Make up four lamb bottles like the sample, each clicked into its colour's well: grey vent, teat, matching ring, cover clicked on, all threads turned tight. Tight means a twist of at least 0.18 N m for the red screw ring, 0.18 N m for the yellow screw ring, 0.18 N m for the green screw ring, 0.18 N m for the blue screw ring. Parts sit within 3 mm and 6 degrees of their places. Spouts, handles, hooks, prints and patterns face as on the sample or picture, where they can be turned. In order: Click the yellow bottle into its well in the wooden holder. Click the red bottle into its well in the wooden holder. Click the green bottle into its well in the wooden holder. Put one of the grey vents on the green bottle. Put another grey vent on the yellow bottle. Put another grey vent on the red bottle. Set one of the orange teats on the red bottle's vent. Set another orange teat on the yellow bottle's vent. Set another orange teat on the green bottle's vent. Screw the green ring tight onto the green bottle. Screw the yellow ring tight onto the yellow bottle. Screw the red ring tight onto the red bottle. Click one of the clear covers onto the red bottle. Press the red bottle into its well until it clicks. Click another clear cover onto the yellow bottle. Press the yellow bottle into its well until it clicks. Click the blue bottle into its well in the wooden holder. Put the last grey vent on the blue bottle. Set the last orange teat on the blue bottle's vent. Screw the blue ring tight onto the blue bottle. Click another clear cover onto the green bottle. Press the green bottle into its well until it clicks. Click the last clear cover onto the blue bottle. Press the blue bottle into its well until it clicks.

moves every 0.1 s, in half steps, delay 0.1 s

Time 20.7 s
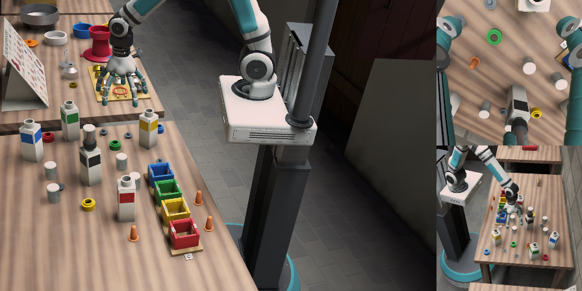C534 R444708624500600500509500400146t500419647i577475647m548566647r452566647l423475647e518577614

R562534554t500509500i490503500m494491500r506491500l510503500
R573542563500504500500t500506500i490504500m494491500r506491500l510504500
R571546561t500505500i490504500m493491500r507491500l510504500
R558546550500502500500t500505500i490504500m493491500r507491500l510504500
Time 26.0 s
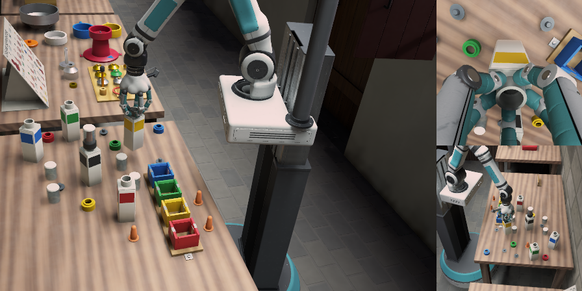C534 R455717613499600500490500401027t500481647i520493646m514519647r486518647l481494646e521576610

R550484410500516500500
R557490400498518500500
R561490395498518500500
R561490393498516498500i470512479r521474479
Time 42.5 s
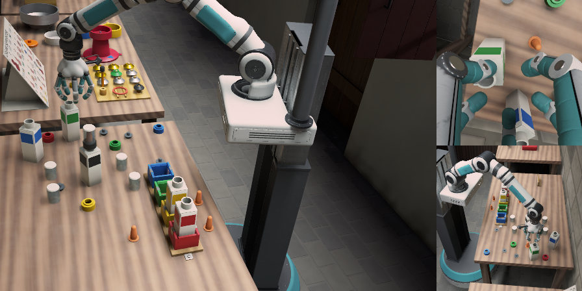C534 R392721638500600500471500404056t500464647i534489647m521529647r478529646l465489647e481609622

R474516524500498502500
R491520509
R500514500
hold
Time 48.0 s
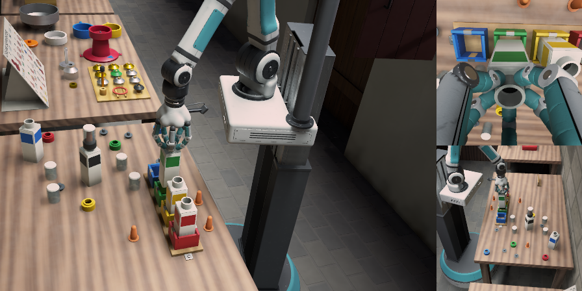C534 R491714558500600501446501416027t500479646i521493646m513517646r487517645l481493646e540571598

R500498502498500500500
hold
R500500502
R498510502500502500500
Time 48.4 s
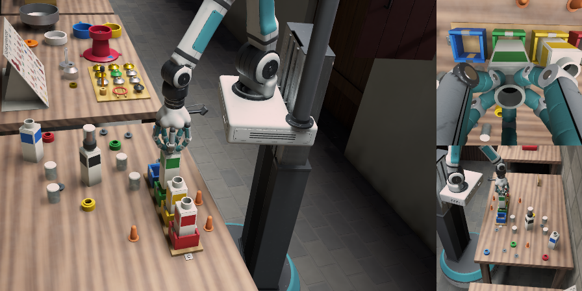C534 R491714558500600500446500416027t500479646i521493646m513517646r487517645l481493646e540571598

R498524504500504500500
R498540504500504500500
R500548504m480475479l531508479
R500550502
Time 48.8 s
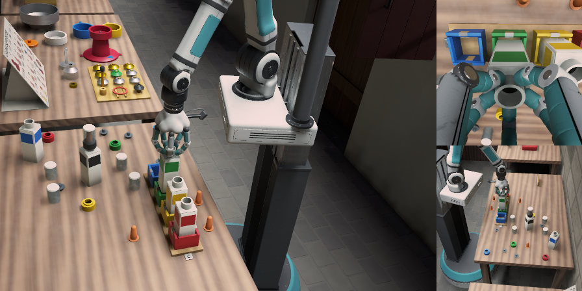C534 R490721559500600500444500417027t500479646i521493646m513517646r487517645l481493646e533573592

R500550502
R500544502
R502534502
R502526502
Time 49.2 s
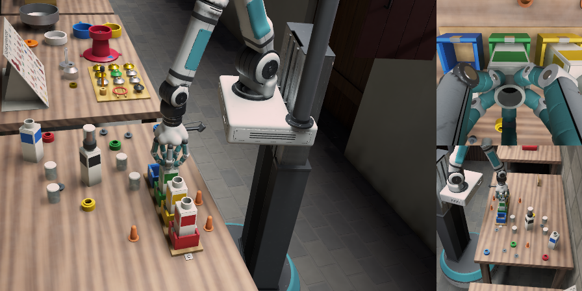C534 R490731558500600500444500417026t500479646i521494646m513517646r487517645l481493646e526577587

R502534504i470509480m481475479r518476481l531511478
R500532502
hold
hold
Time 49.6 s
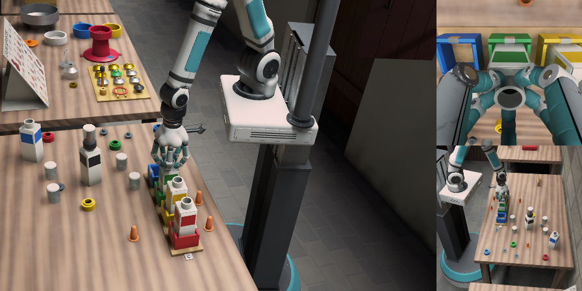C534 R490731559500600500444500417026t500479645i521494645m513517645r487517645l481493646e525577586

R500516502500502500500t500512494i483505491m490486491r510487492l517506491
R500504502500504500500t500500501i499500500m500499500r500499500l501500500
R502502500t500499500i499500500m499500500r499500500l500499500
Ri500501500m500501500l500500499
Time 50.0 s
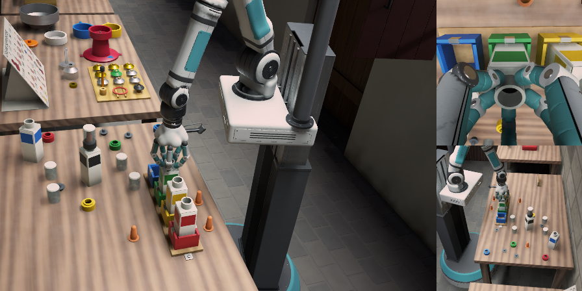C534 R490731559500600500442500418029t500477647i522493646m514518646r486518646l479493647e526577587

R502504502t500500499i500501500r500500499l500500499
R502504502t500500499i501500499r500501499
R500506502t500496500i505499500m503504500r498504500l496499500
R500504502t500493500i507498500m504506500r497507501l493498500
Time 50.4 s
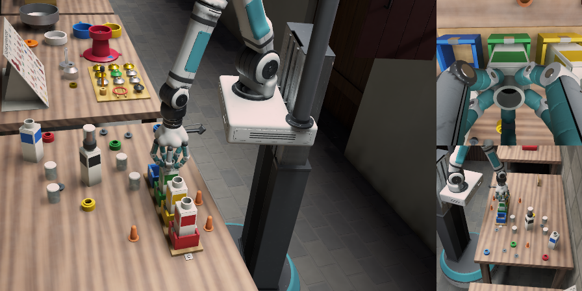C534 R490731559500600500442500418031t500476645i523493645m514518645r485519645l478492646e525577586

R502494502500498500500t500492501i508497501m505508501l491498501
R502478504500496500500t500492501i508497501m504508501r498504501l491498501
R501454508498496500500t500497501i503499501m501503501r499501501l496499501
R499438516498494500500t500501500i499500500m499500500l500500501
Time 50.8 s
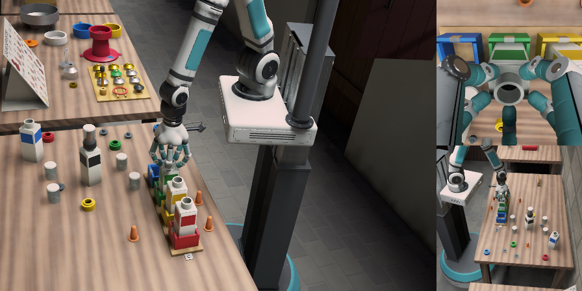C534 R490724559500600500444500417047t500468646i531490646m519526646r482525646l469490647e530575590

R496450534500488500500m499498500l502501500
R492476553502482500500t500502500
R483510573500476500500i499500500
R480536588500470500500
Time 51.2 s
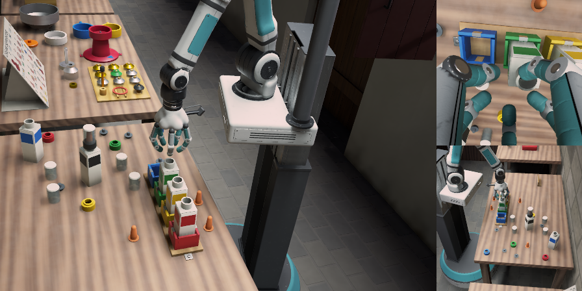C534 R487722572500600499458499409044t500470646i529490646m518525646r482524647l471491647e535572598

R479550600502464500500
R477554604502462500500
R480554606500464500500
R479556604500464502500
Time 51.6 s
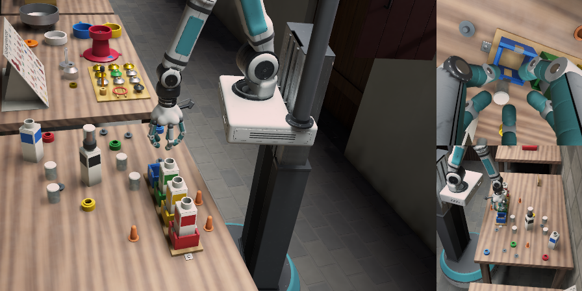C534 R482734594501600499484499401044t500470646i529490646m518524646r482524647l471491647e521576601

R481568594502460502500
R484578581502460502500
R488580557502464502500
R494574532502470502500
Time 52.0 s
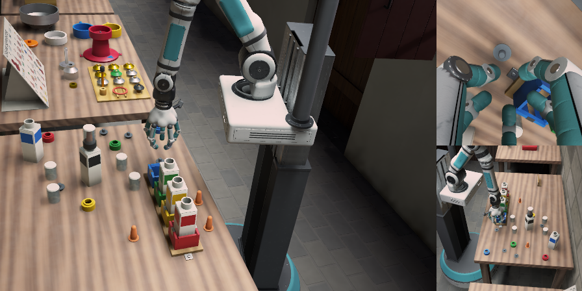C534 R479748609500600499510499400044t500470646i529490646m518524646r482524647l471491647e502586609

R499556514502480502500
R502534506500490500500
R502514502500496500500
hold
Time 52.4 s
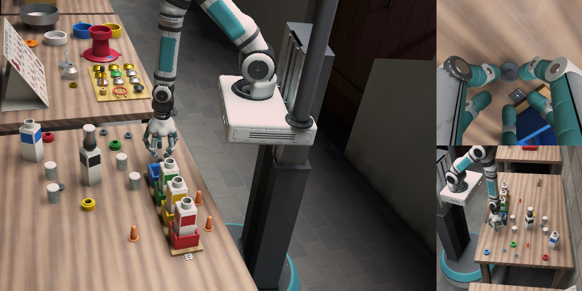C534 R479757610500600500520500402044t500470646i529490646m518524646r482524647l471491647e493594610

hold
R502506502t500501500i499500500r501499500l502500500
R502514502t500505500i496501500m498497500r503496500l505501500
R502526502
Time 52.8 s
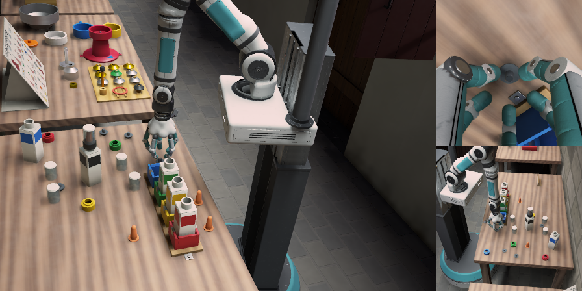C534 R479759610500600500520500402040t500473647i527491646m517523646r483523647l474491647e492595610

R502532502t500505500i496502500m498497500r503496500l505502500
R502528502t500505500i496502500m497497500r503496500l505502500
R502518500t500505500i496502500m497497500r503496500l505502500
Rt500505500i496501500m497497500r503496500l505502500
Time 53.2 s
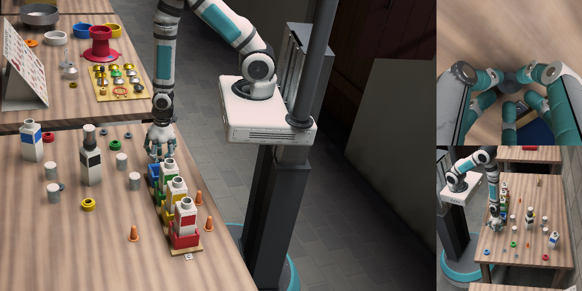C534 R479765610500600500520500402031t500478647i523493646m514520646r486519647l478493647e487600610

Rt500505500i496501500m498496500r503496500l505502500
Rt500505500i496501500m498496500r503496500l505502500
Rt500505500i496501500m498496500r503496500l505501500
R500500502t500505500i495501500m497496500r504495500l506501500
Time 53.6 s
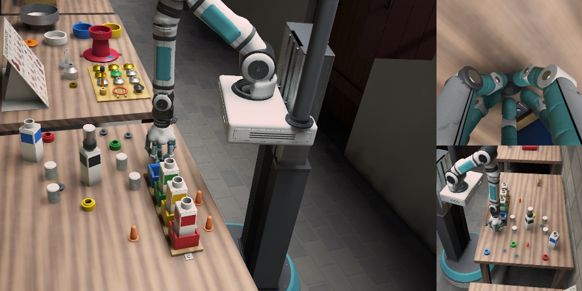C534 R479765610500600500520500402020t500484647i519494647m512516646r489514647l484495647e487601610

Rt500505500i495501500m497496500r504495500l506501500
R502502502t500505500i495502500m497496500r504495499l506502499
Rt500505500i495502500m497496500r504495499l506502499
R502502502t500500499i495502500m497496500r501499499l506502499
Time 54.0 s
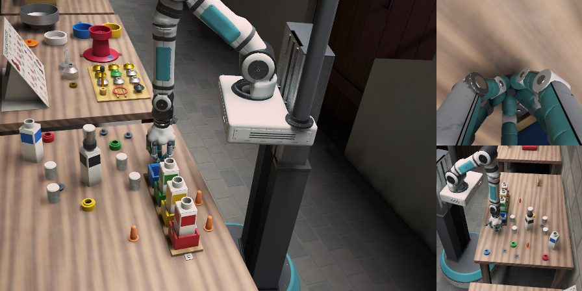C534 R479765610500600500520500402010t500489648i514495647m509513647r493510648l489497647e486601610

Ri499500500m500500499l506502501
Rt500504498i496501497m497496497r503495497l504501497
Rt500507497i493503495m495494495r505492495l507502494
R502500502m495493496l506502494
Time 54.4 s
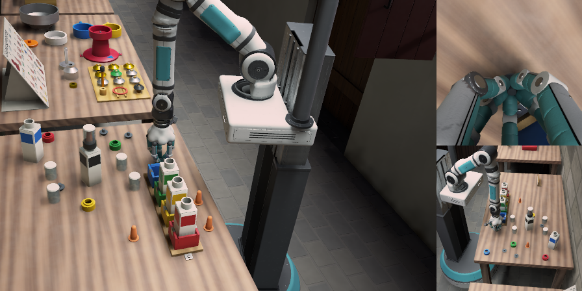C534 R479765610500600500520500402009t500489647i513496647m509512647r494510647l491497647e486601610

R502488502500502500500
R504474498500506500500i493502497
R505454488500512500500l506503497
R508438475500518500500
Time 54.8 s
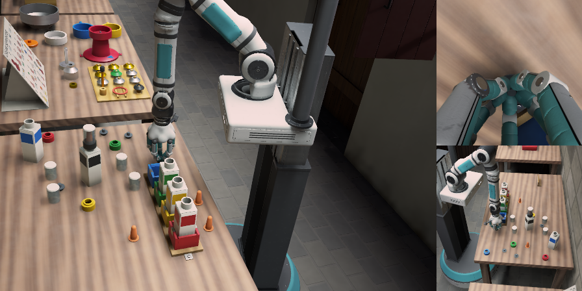C534 R479758608500600500513500401009t500489647i513496647m509512647r493510647l491497647e491596609

R513428451500524500500
R517422429500528500500
R520420416500530500500
R520418414500530500500
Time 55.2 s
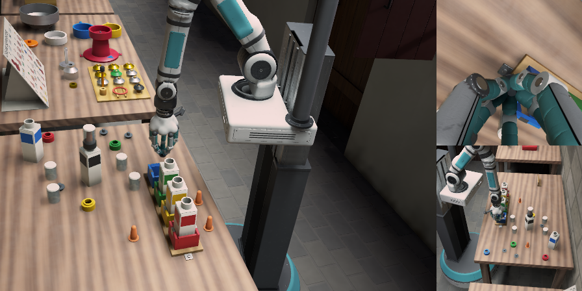C534 R482743595500600501495501400009t500489647i513496647m509512647r493510647l491497647e509582600

R520416414498530500500
R522416414498530500500
R522416414498532498500
R520418416498530498500
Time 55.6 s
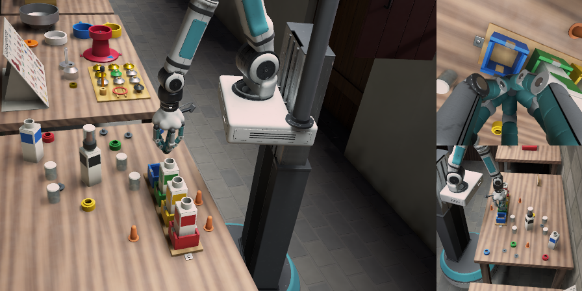C534 R487723573499600501469501405009t500489647i513496647m509512647r493510647l491497647e531573597

R517428425498528498500
R513444435498526498500
R510476449498524498500t500506497r505494496l505503496
R508506465498522500500
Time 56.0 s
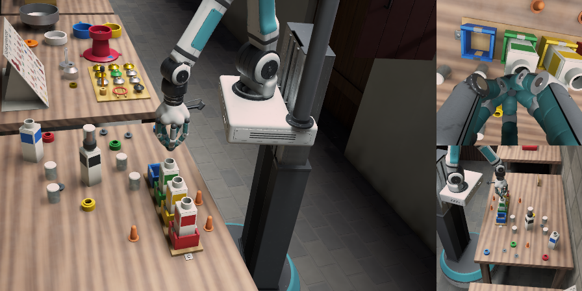C534 R490714561499600501453500412009t500489647i513496647m509512647r493510647l491497647e541571599

R505522482498518500500
R502524494498512498500
R500514502
hold
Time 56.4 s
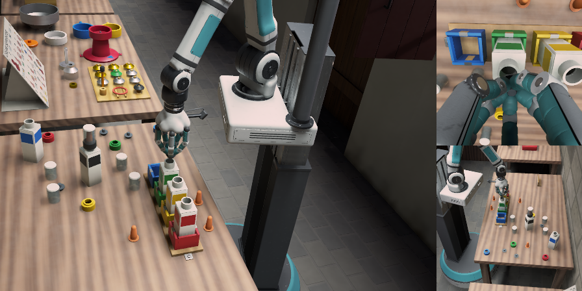C534 R490718559500600500445500417009t500490647i513496647m509512647r494510647l491497646e537572595

hold
Ri493502496l505502498
hold
hold
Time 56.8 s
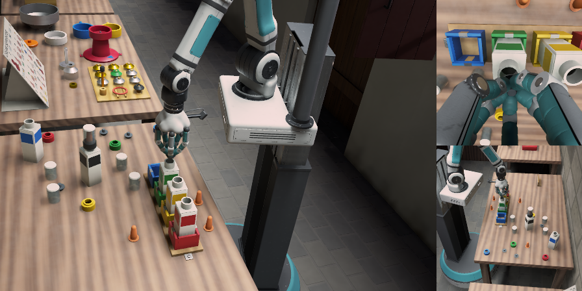C534 R490718559500600500445500417009t500490647i513496647m509512647r494510647l491497647e537572595

R500500502
hold
R500500502
hold
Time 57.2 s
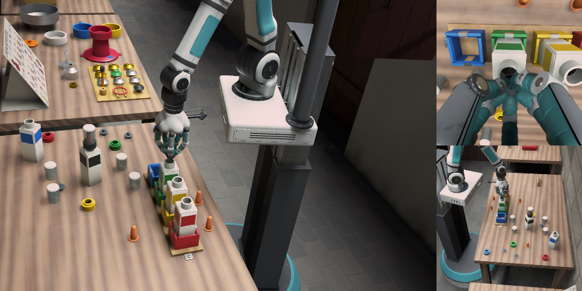C534 R490718559500600500445500417009t500490647i513496647m509512647r494510647l491497647e536572595

hold
R498506504
R498516506
R498522506
R500522506
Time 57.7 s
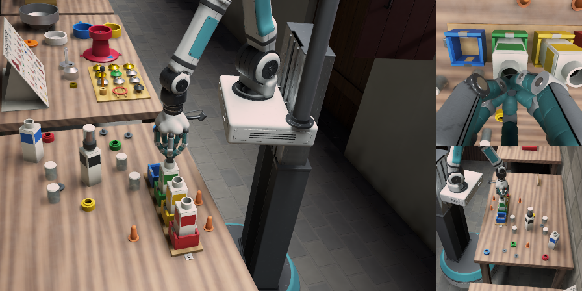C534 R490721559500600500445500417009t500490647i513496647m509512647r494510647l491497647e533573593

R500518504500500502500
R502514502
R502508502
hold
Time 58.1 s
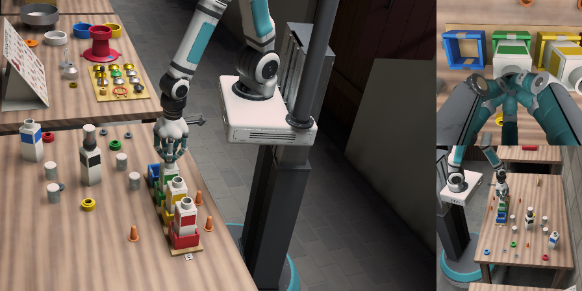C534 R490725559500600500445500417009t500490647i513496647m509512647r494510647l491497647e531574591

hold
R500500502500502500500t500503499i497501498m498496498r503497498l502501499
R502500502500504500500t500499500i499500500m500499500r500499500l501500500
R502500500i501500500m500501500r500501500l499500500
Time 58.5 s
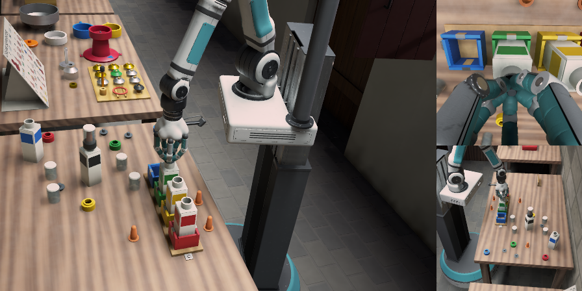C534 R490725559499600500443500418010t500489647i514495647m509512647r493511647l490497647e531574591

Rm500501500r499501500
R502500500t500499500i501500500m501501500l499500500
R502500500i501500500m501501500r499501500l498500500
R502500500t500494500i505498500m503504500r497504500l494498500
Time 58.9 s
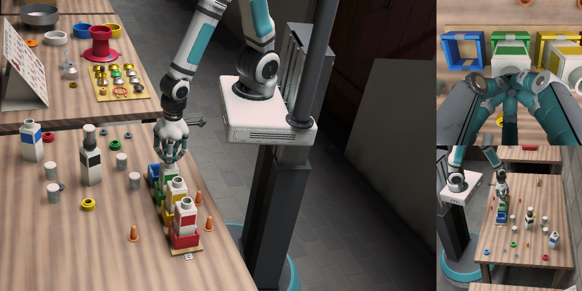C534 R490725559500600500443500418013t500487647i515495647m510514647r493512647l489497647e531574591

R502498500t500490499i509497499m505507499r494507499l488496499
R502488500500498500500t500488499i511496499m506509499r492510499l484494498
R500472504500496500500t500489500i511497500m507510500r492509500l487495500
R495460514t500492501
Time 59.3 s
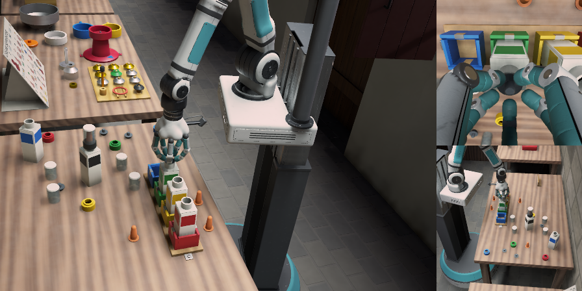C534 R490722559500600500445500417034t500476646i524492646m516521646r486520646l476492645e533573592

R488460529i504499500m503503500
R476482550t500498500i501500500m500500501
R465512571m499498500
R454532590
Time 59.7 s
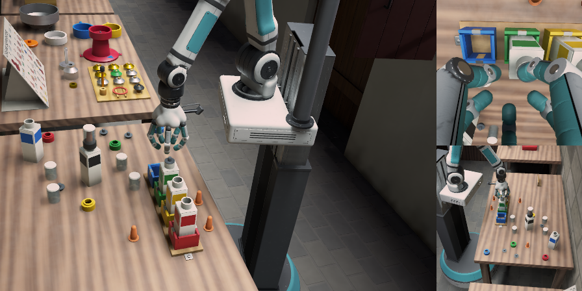C534 R485719569500600500445500416042t500471647i528491646m518524647r483523647l472491647e535572598

R447542604
R444544610
R446544610
R446544608
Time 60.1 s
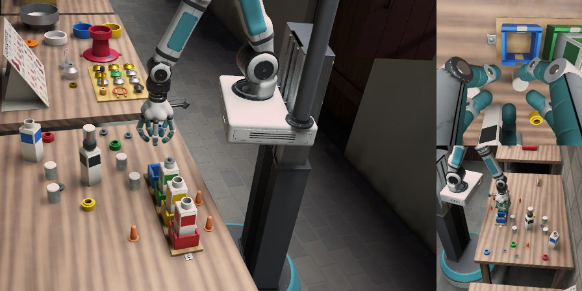C534 R473728592500600499445499416042t500471647i528491646m517523647r483523647l472491647e521576602

R446544608
R446544608
R446544610
R446544610
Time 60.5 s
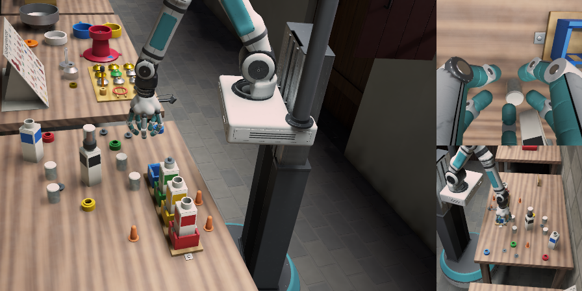C534 R461738615500600499445499416042t500471647i528491646m517523647r483523647l472491647e506584613

R446544610
R446544608
R447544606
R453544594
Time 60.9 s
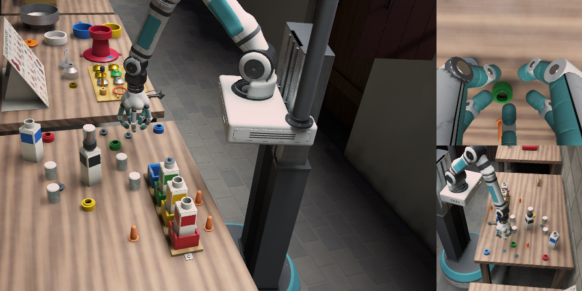C534 R448749641500600499445499417042t500471647i528491646m517523647r483523647l472491647e494595626

R461544575
R477538544
R491528519
R498514504
